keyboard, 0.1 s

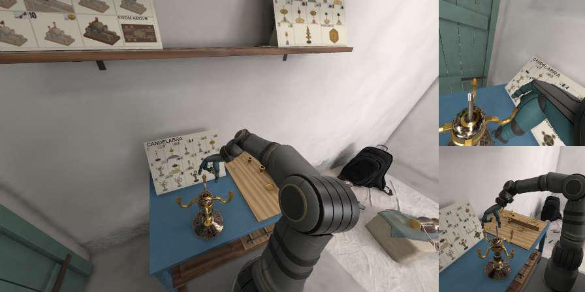R -47 455 415, -23 90 -37, -85 0 53, 48, tips 13 -2 105, 13 80 106, 6 37 62. Base. Camera 707, 0 59 81, 100 0 0

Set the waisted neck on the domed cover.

> a5 f7 w19 e4
